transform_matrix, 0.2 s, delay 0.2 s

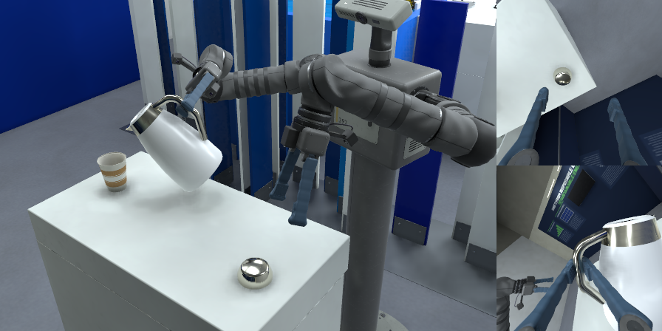R 633 -86 261, 78 61 -13, 36 -61 -70, 9. L 652 319 190, 41 5 -91, 40 89 23, 124. Camera 1180 931 749, -50 -70 -50, -80 60 -4
right matrix: 0.512 0.361 0.779 0.633 -0.499 -0.614 0.612 -0.086 0.699 -0.702 -0.135 0.261; gripper: 0.009
left matrix: -0.823 0.397 0.406 0.652 0.455 0.889 0.052 0.319 -0.341 0.227 -0.912 0.190; gripper: 0.124

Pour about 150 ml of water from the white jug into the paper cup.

right matrix: 0.633 0.184 0.752 0.673 -0.629 -0.444 0.639 -0.159 0.451 -0.877 -0.165 0.257; gripper: 0.000
left matrix: -0.824 0.397 0.405 0.652 0.454 0.889 0.052 0.319 -0.339 0.227 -0.913 0.190
